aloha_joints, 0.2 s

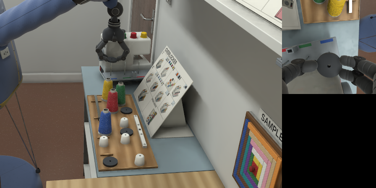R joints 124 11 -106 107 -69 30 2, 638 124 155, -2 3 -100, -100 -9 2, 43, tips 0 -35 159, 15 30 160, -15 32 160. Torso joints 469. Base. Camera 785 -1751 905, 1 90 -45, 100 3 8
[2.170, 0.188, -1.845, 1.863, -1.207, 0.532, 0.040, 0.29, 0.000, -0.035, 0.159, 0.015, 0.030, 0.160, -0.015, 0.032, 0.160, 0.469, 0.000, 0.000, 0.000]

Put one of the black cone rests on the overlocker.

[2.164, 0.188, -1.846, 1.867, -1.205, 0.525, 0.043, 0.18, 0.000, -0.030, 0.157, 0.015, 0.028, 0.160, -0.015, 0.028, 0.159, 0.469, 0.000, 0.000, 0.000]
